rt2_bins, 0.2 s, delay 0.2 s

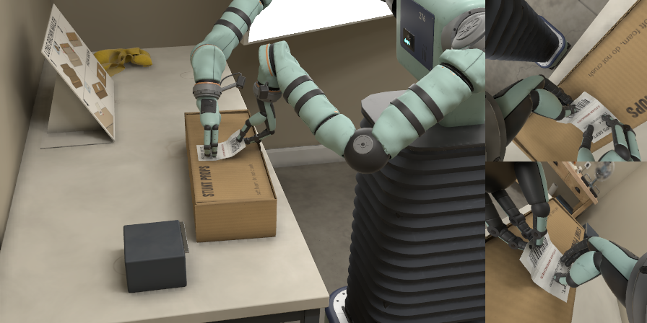R 576 45 104, 1 1 -100, 19 98 2, 23, tips 12 22 104, 17 58 105, 3 58 105. L 506 43 119, 76 -7 -64, 64 4 76, 0, tips 13 -32 104, 18 -41 105, 3 -43 104. Base. Camera 737 1371 818, -15 -86 -49, -98 17 0

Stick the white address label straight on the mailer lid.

0 128 128 128 128 128 128 168 129 128 128 128 128 128 128 128 128 128 128 128 128 128 128 242 128 131 128 128 125 129 128 125 128 128 128 128
